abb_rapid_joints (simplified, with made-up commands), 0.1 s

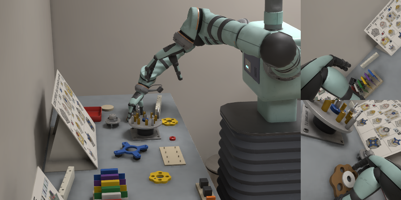R joints 44 74 -75 75 142 -30 -59, 472 -423 14, 0 0 -100, 77 64 0, 48, tips 13 -1 105, 12 82 106, 6 38 53. L joints 99 88 -70 126 110 -91 91, 437 239 405, 0 0 -100, -100 0 0, 81, tips 13 10 103, 18 -89 104, 3 -90 105. Torso joints 307. Base. Camera 643 1691 859, -11 -93 -34, -99 11 0
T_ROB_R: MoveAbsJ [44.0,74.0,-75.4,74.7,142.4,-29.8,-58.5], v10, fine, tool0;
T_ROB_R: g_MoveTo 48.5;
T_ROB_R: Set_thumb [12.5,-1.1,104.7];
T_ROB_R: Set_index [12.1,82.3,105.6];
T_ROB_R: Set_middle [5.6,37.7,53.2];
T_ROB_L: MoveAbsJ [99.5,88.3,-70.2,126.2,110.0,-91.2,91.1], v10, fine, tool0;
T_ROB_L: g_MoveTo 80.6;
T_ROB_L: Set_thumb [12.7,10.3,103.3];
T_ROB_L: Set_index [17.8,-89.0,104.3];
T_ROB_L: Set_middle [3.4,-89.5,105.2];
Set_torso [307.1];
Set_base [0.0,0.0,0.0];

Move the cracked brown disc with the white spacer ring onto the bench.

T_ROB_R: MoveAbsJ [43.7,73.8,-75.2,74.5,142.4,-29.8,-58.8], v30, fine, tool0;
T_ROB_R: g_MoveTo 33.0;
T_ROB_R: Set_thumb [13.3,7.2,105.2];
T_ROB_R: Set_index [12.3,75.3,106.8];
Set_base [0.0,0.1,0.0];
